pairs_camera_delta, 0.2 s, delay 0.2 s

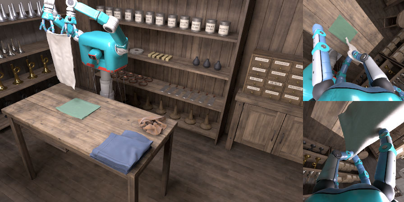R -793 -537 1685, -20 95 25, -50 12 -86, 0, tips 0 -10 121, 76 0 122, 0 3 124, -75 0 122. L -581 -465 1569, -19 95 25, -49 13 -86, 1, tips 0 3 125, 85 0 118, 0 -11 124, -75 0 121. Base. Camera 1774, 3 -86 -50

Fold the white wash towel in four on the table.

R: position x=+1 y=+0 z=-1 rotation rx=+0.0 ry=-0.4 rz=-0.3 thumb thumb_x=+0 thumb_y=+22 thumb_z=-16 index index_x=+0 index_y=+0 index_z=+0 middle middle_x=+0 middle_y=-34 middle_z=-34 | L: position x=+2 y=+0 z=+0 grip=-1 thumb thumb_x=+0 thumb_y=-30 thumb_z=-24 index index_x=+0 index_y=+0 index_z=-1 middle middle_x=+0 middle_y=+39 middle_z=-33 ring ring_x=+0 ring_y=+0 ring_z=+0 | base forward=+1 left=-6 turn_left=+7.3
